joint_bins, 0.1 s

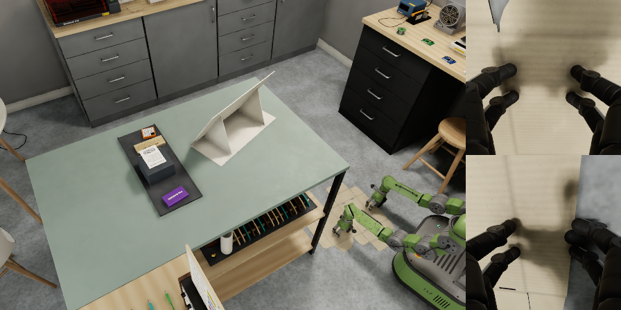R joints -1 -4 47 40 38 -97 136, 523 -159 21, 5 14 -99, -29 -95 -15, 62, tips 19 -38 147, 18 40 147, -18 40 147, -18 -38 147. L joints -4 19 16 51 33 -104 -71, 561 163 18, 0 0 -100, 29 96 0, 60, tips 18 38 146, 18 -38 147, -18 -38 147, -18 37 147. Torso joints 17. Base. Camera 231 1501 2075, 47 -47 -75, -70 -71 1

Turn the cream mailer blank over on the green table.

133 126 129 130 136 129 122 118 128 128 128 128 127 128 128 128 128 128 128 128 128 128 128 128 128 128 128 120 128 128 128 128 128 128 128 128 128 128 129 128 128 128 128 128
